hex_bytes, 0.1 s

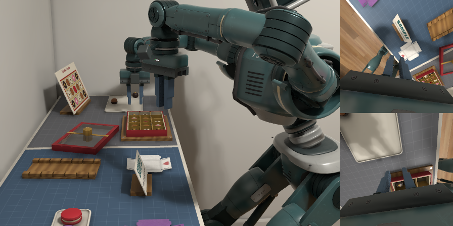R -124 408 1461, 0 100 1, 100 0 9, 32. L -9 262 928, 1 100 0, -72 1 70, 16. Base. Camera 467, 1 30 96, 100 -2 0

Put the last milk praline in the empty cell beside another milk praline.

901778804800800800B5E800800800800800800DB2800800800
